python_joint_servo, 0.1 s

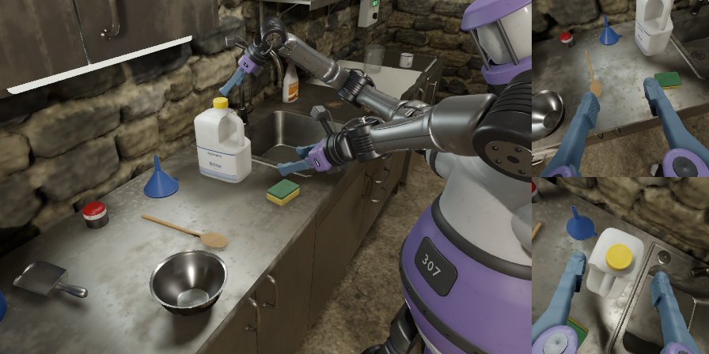R joints 63 84 -28 89 -115 90 28, 474 -666 323, 55 -34 -77, -53 -85 0, 85. L joints 138 -10 -113 101 60 -26 105, 399 -243 278, 47 -70 -53, -77 -62 14, 60. Torso joints 278. Camera 634 483 715, -19 -82 -53, -97 23 -1
right.servo_j([1.091, 1.470, -0.483, 1.561, -2.004, 1.574, 0.481])
right.gripper.move(0.085)
left.servo_j([2.409, -0.171, -1.966, 1.766, 1.043, -0.454, 1.826])
left.gripper.move(0.060)
torso.move(0.278)

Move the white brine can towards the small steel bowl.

right.servo_j([1.086, 1.470, -0.486, 1.560, -2.004, 1.567, 0.482])
left.servo_j([2.406, -0.170, -1.965, 1.766, 1.040, -0.454, 1.828])
